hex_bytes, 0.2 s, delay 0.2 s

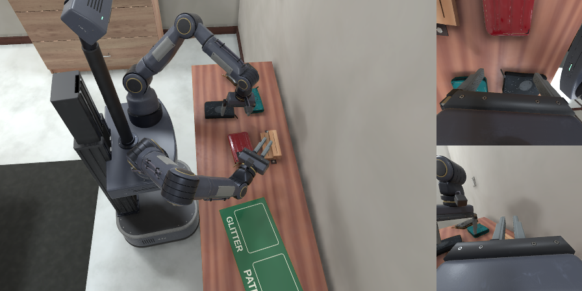R 196 1055 702, 57 -12 81, 82 0 -57, 16. L 85 1140 916, -16 99 4, -98 -16 -12, 110. Base. Camera 1210, 1 84 55, 100 -1 0

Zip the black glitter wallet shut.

800800800800800800DAB71185B81287E80C408000800800800
